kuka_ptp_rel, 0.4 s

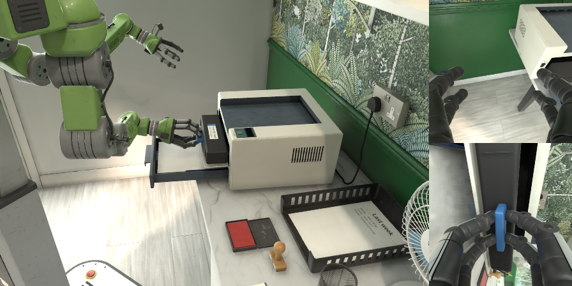R joints -36 -16 61 31 66 110 -113, 528 -178 119, 53 -83 -19, 13 -14 98, 6, tips 18 -10 147, 18 12 146, -18 11 146, -18 -11 146. L joints 9 41 25 42 82 -99 59, 768 106 300, 44 -72 -54, -85 -53 0, 100, tips 18 58 147, 18 -58 147, -18 -57 147, -18 58 147. Torso joints 683. Camera -369 -858 791, 70 47 -53, 56 -83 0

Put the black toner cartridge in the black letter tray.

R: PTP_REL {A1 -1.52, A2 -2.35, A3 3.38, A4 1.33, A5 -1.17, A6 2.77, A7 -3.43}
R: GRIP(0.0)
L: GRIP(99.4)
